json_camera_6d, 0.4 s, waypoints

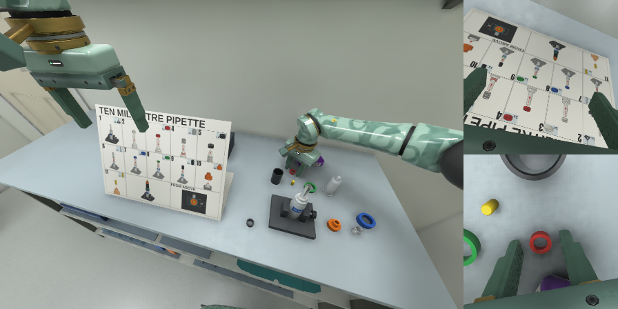R 240 59 603, 1 71 71, -63 -54 55, 40. L -228 -61 294, 0 71 70, -99 -8 8, 110. Base. Camera 484, 0 -71 -70
{"right": {"position": [0.240, 0.059, 0.603], "rotation": [-0.776, 0.451, -0.442, -0.631, -0.543, 0.554], "gripper": 0.040}, "left": {"position": [-0.228, -0.061, 0.294], "rotation": [-0.111, 0.699, -0.706, -0.994, -0.078, 0.079], "gripper": 0.110}, "base": [0.000, 0.000, 0.000]}

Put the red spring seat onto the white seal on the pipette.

{"right": {"position": [0.240, 0.062, 0.606], "rotation": [-0.776, 0.452, -0.441, -0.631, -0.544, 0.553], "gripper": 0.040}, "left": {"position": [-0.228, -0.061, 0.294], "rotation": [-0.111, 0.699, -0.706, -0.994, -0.078, 0.079], "gripper": 0.110}, "base": [0.000, 0.000, 0.000]}
